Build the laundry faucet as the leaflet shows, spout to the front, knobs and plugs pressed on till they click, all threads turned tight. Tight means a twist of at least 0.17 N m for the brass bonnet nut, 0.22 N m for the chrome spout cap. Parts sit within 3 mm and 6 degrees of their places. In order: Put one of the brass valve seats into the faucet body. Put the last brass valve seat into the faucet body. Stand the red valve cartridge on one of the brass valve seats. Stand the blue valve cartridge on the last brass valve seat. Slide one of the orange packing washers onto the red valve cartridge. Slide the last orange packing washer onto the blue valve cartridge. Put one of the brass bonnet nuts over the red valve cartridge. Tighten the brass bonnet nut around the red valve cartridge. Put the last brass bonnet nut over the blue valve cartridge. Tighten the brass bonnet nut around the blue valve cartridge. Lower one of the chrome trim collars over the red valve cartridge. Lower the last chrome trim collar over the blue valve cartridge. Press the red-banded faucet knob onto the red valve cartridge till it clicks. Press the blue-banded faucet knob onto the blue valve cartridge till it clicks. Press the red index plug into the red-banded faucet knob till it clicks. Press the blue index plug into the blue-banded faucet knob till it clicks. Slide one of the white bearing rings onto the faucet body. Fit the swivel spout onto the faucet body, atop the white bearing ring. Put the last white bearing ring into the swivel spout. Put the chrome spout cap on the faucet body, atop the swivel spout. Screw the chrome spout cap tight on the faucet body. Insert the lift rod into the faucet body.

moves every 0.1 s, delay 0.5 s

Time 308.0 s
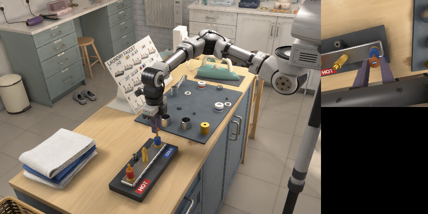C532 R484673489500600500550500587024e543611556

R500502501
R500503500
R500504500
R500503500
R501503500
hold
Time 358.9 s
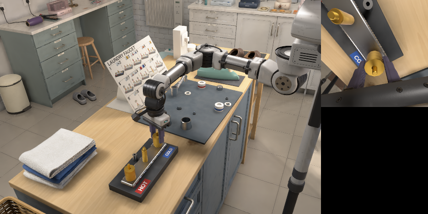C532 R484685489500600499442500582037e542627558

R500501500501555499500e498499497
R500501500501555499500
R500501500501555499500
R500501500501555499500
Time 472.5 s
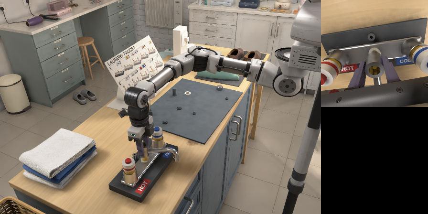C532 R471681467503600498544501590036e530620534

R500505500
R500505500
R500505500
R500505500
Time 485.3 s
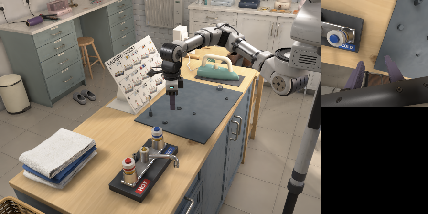C532 R504660514500600500503500600046e564611576

R534512555500484499500e563505511
R534514555501484500500e563500505
R534515555501484500500
R534516554500484500500
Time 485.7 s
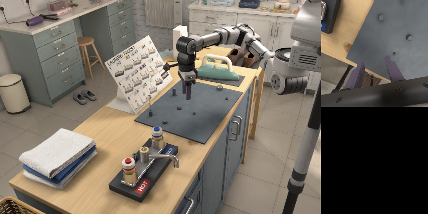C532 R520664538499600500478500598046e589617589

R534517554500484499500
R534518554500484499500
R533519554500484500500
R533520553500484500500
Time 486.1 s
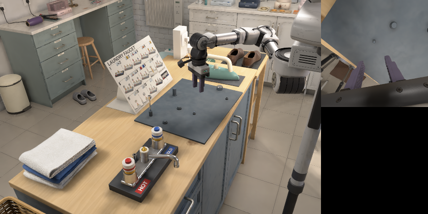C532 R537669562499600500455500589046e617622594

R533522553501485500500
R531524550501485500500
R528525546501486500500
R522523537500489500500
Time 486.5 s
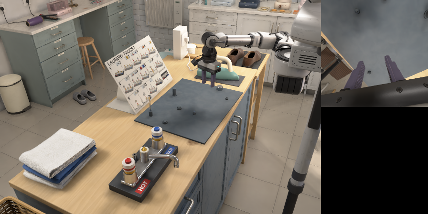C532 R553677585500600499435500576046e639630591

R515519525500493500500e507511496
R508514514501496500500e502510498
R503509506
R501505502
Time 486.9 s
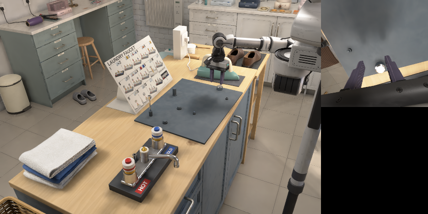C532 R568687606500600500420500559046e654636585

hold
hold
hold
R498506500500499500500
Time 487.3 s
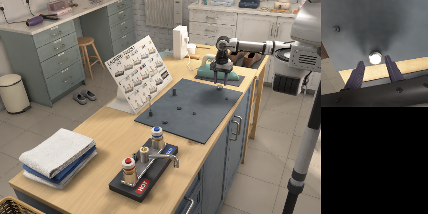C532 R574694616500600500414500552046e657641583

R497512499500498500500
R498514499
R499513500
R500508500
hold
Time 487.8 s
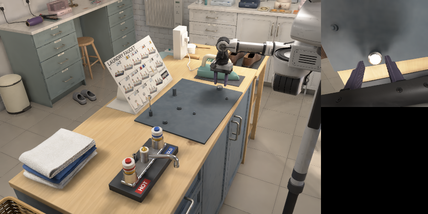C532 R574695616500600500414500552046e658641583

hold
hold
R500500500500500500460
R500500500500500500460
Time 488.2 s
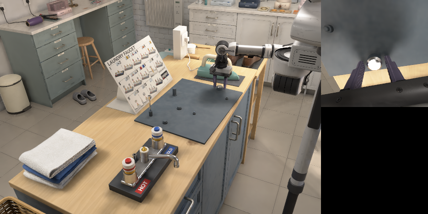C532 R573701616500600500413500550046e657644583

R500500500500500500460
hold
R500500500500500500463
hold
R499495498500499500500
R496486493500497500500
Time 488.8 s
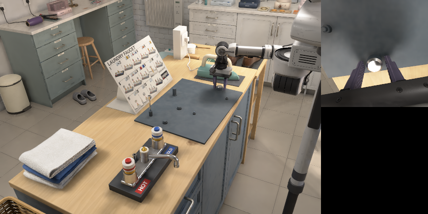C532 R573702616500600500413500550044e657644583

R489478482500494500500
R480474468500489499500
R473473457500485500500
R470474451499483500500
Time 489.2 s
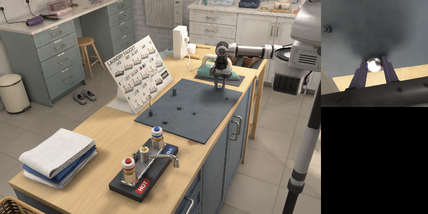C532 R573701616500600500413500550033e657644583

R468477449499483500500e472492511
R467479448500483500500
R467481447500482500500
R468482447500482500500
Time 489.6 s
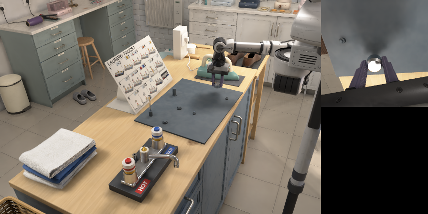C532 R566692606500600501408500539033e655639585

R468482447499482500500
R467483447499482500500
R467484447499482500500
R467485447500482500500
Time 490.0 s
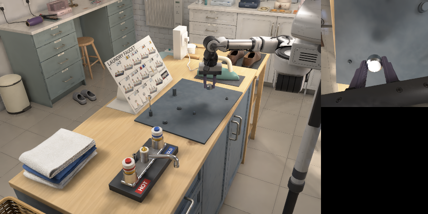C532 R551682584500600501401500513033e642634590

R466485447500482500500
R466486446500482501500e438494487
R467488446499482501500e440494482
R467488446499482500500e440493477
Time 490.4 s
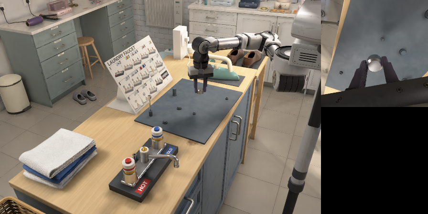C532 R536674561500600500401500486033e622629594

R466488446500482500500e441489472
R466491446500481500500e444491468
R466492446500481501500e447494464
R466493446499482501500
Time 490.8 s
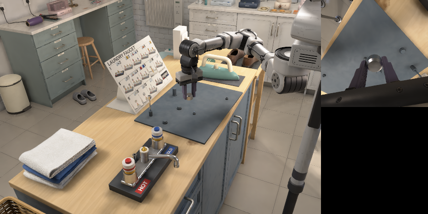C532 R520668538500600500409500459033e595624592

R466495446499482500500
R466497445500481500500
R465500445500481501500
R465503445500482501500
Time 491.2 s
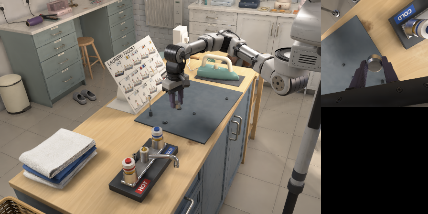C532 R504663515501600500424501435033e568620581

R467509449500483501500
R470516454500484501500
R478520466499488501500
R487521481500493501500
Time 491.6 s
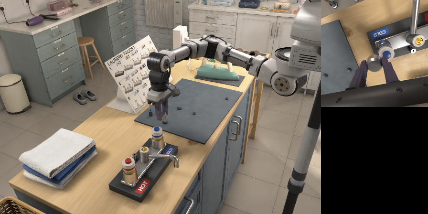C532 R488661492501600500445501417033e547618562

R493517492500497501500
R497512498
R499506500
hold
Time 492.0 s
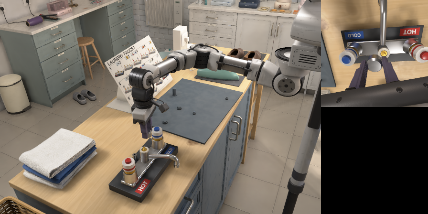C532 R474666471501600500467501406033e532620540

R500500500
R500500500500499500500
hold
hold
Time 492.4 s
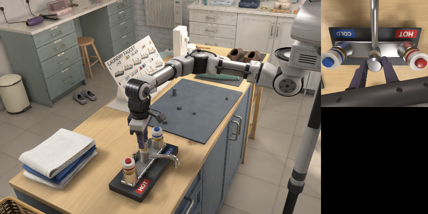C532 R471672467500600500471500404033e530623534

hold
R500501500
R500503500
hold
R500502500
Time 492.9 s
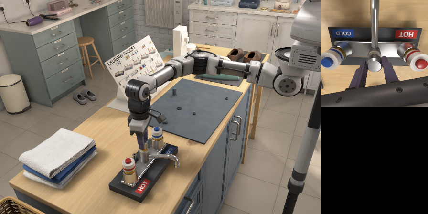C532 R471672467500600500472500404033e530623534

R500502500
R501502500
R501502500
R500503500
R500504500
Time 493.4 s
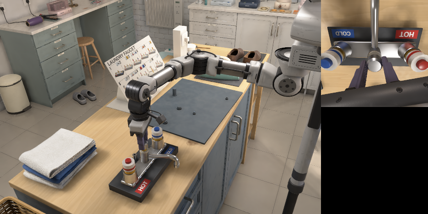C532 R471673467500600500472500404033e530624535

R500504500
hold
hold
R500501500500523500500
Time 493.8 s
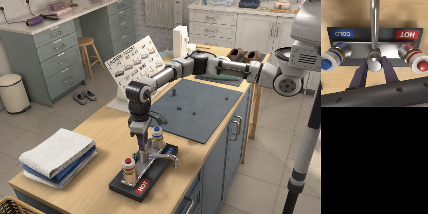C532 R471674467500600500472500404033e530624535

R500502500500546500500
R500502500500554500500
R500502500500554500500
R500502500500554500500
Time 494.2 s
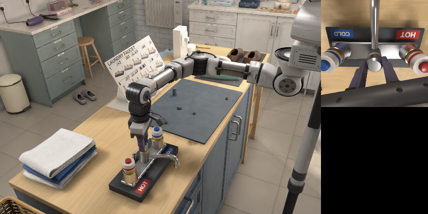C532 R471675467500600500472500404033e530625535

R500502500501555500500e501501501
R500502500501555500500
R500502500500554500500
R500502500500554500500
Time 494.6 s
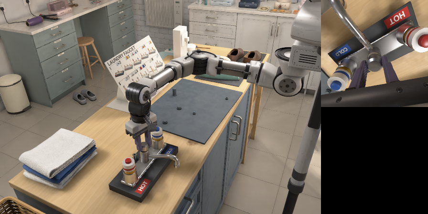C532 R471676467500600500420500440033e530624535

R500502500501555500500
R500502500501555500500
R500502500501554500500
R500502500501554501500
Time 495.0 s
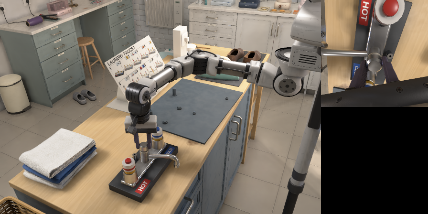C532 R471676467500600500402500518033e530623535

R500502500501555501500
R500502500501555500500
R500502500501554500500
R500502500501554500500
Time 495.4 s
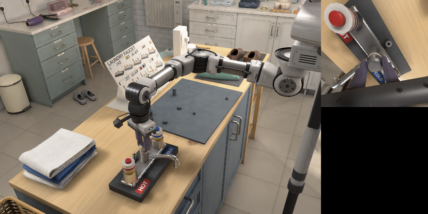C532 R471676467500600500446501584033e530622535

R500502500501554500500e500498499
R500502500501555500500
R500502500501555500500
R500502500501554500500
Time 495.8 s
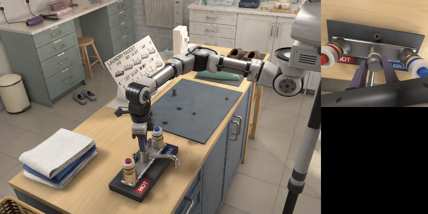C532 R471676467500600499525501597033e530620535

R500502500501550500500
R500502500501532500500
hold
R500502500500502499500
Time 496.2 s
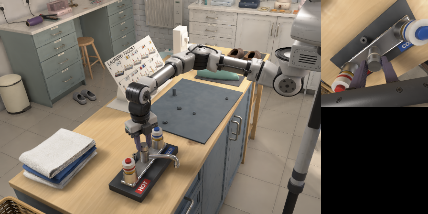C532 R471676467500600499588501548033e531618535

hold
hold
R500500500500500500500
hold
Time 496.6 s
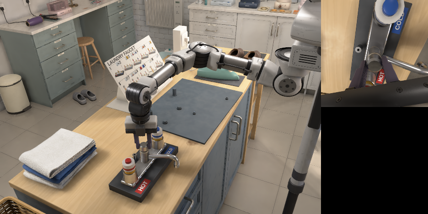C532 R471676467499600500600501491033e531615534

hold
hold
R500500500500500500510
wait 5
R500500500500498500500
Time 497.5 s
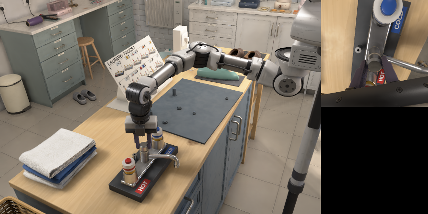C532 R471676467500600500600500490033e531615534

R500501500500481499500
R500502500500461499500
R500501500500451500500
R500500500500448500500
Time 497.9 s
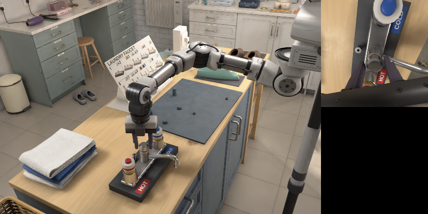C532 R471676467500600500600500490043e531615534

R500500500499448500500
R500501499499448500500
R500500500500448500500
R500500500500448500500
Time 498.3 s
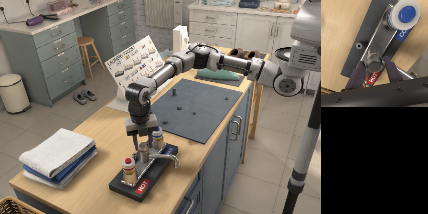C532 R471676467500600500596500529043e531616534

R500500500500448500500
R500500500500448500500
R500500500500448499500
R500500500500448499500
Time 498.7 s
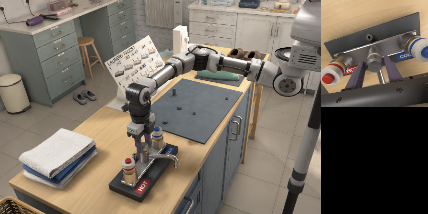C532 R471676467500600500547500588043e531619535

R500500500500448500500
R500500500499448500500
R500500500499448500500
R500500500500448500500
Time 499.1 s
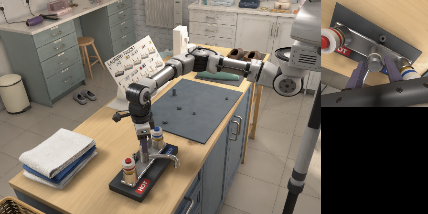C532 R471676467500600500471500596043e530620535

R500500500500448500500e499507500
R500500500500448499500
R500500500500448499500
R500500500500448500500
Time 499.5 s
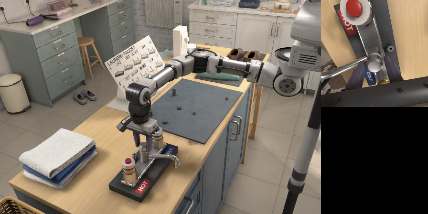C532 R471676467500600500412500547043e530622535

R500500500500448500500
R500500500500448499500
R500500500499448499500
R500500500499448500500
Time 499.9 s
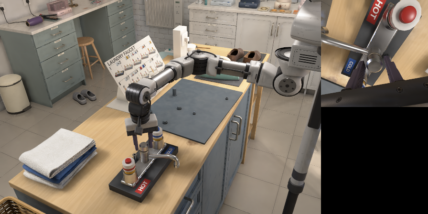C532 R471676467500600500404500471043e530624535

R500500500500448500500
R500499500500450500500
R500500500500466500500
R500500500500486500500
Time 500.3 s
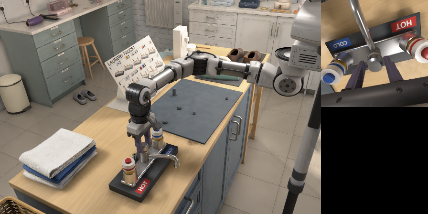C532 R471676467500600500453500412043e530625535

hold
hold
R500500500500501500460
R500500500500501500460
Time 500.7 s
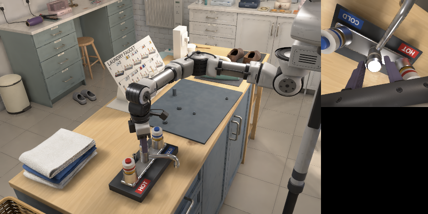C532 R471676467500600500525500403043e530625535

R500500500500500500460
hold
R500500500500500500490
R500500500500500500490
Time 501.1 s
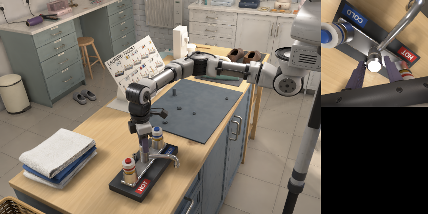C532 R471676467500600500530500405043e530625535

R500500500500501500490
R500500500500518500500
R500500500500539500500
R500500500500549500500e500501500
R500500500501551500500
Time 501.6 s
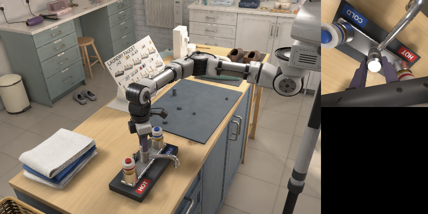C532 R471676467500600500530500405033e530625535

R500500500501552500500
R500500500501552500500
R500500500501552500500
R500500500501552500500
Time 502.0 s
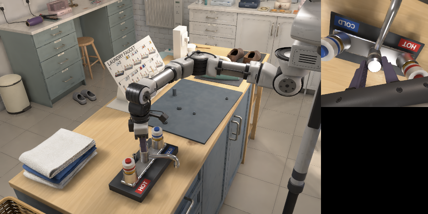C532 R471676467500600500492500400033e530625535

R500500500501552500500
R500500500501553500500
R500500500501553500500
R500500500501552500500e501500501
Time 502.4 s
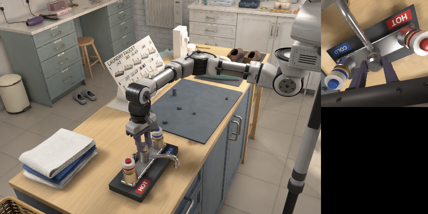C532 R471676467500600500425500434033e530625535

R500500500500552500500
R500500500500552501500
R500500500501552501500
R500500500501552500500
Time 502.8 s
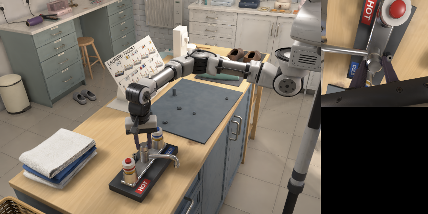C532 R471676467500600500400500508033e530623535

R500500500501552500500
R500500500501552500500
R500500500501552500500
R500500500501552500500
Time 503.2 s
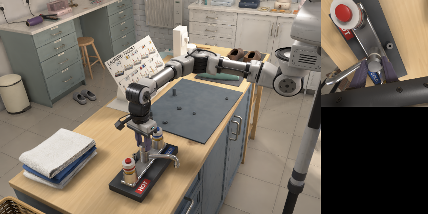C532 R471676467500600499435500576033e530622535

R500500500501552500500
R500500500501552500500
R500500500502552500500
R500500500501552500500
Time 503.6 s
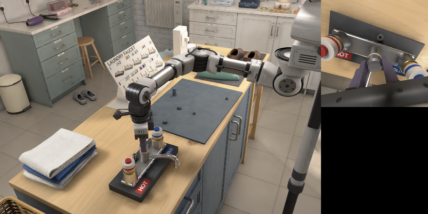C532 R471676467500600499507501600033e530620535

R500500500501553500500e500497498
R500500500501551499500
R500500500500534500500
R500500500500514500500
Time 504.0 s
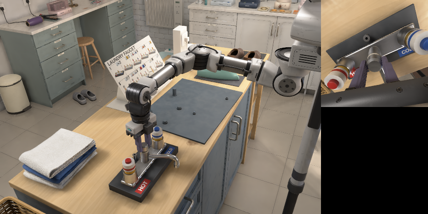C532 R471676467499600499576501565033e531618535

hold
hold
R500500500500500500510
hold
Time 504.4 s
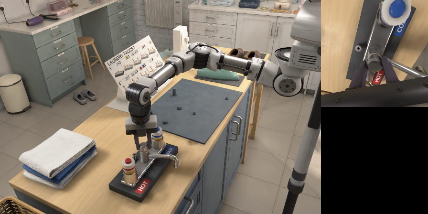C532 R471676467500600500600500497033e531616534

hold
hold
R500500500500498500500
R500500500500482499500
R500500500500462499500
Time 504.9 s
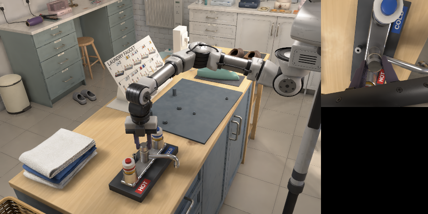C532 R471676467500600500600500490033e531616534

R500500500500451500500
R500501500499448500500
R501501500499448500500
R500500500500448500500
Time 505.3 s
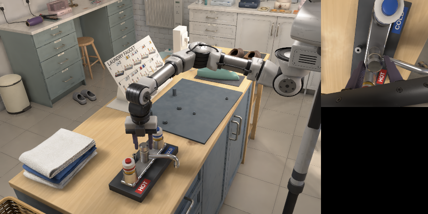C532 R471676467500600500600500495043e531616534

R500499500500448500500
R500500500500448500500
R500500500500448500500
R500500500500448499500
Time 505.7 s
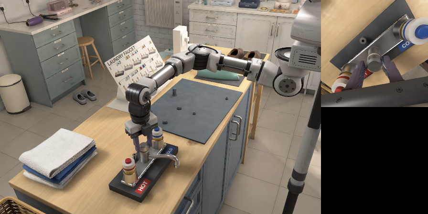C532 R471676467500600500578500563043e531618534

R500500500500448499500
R500500500499448500500
R500500500499448500500
R500500500500448500500
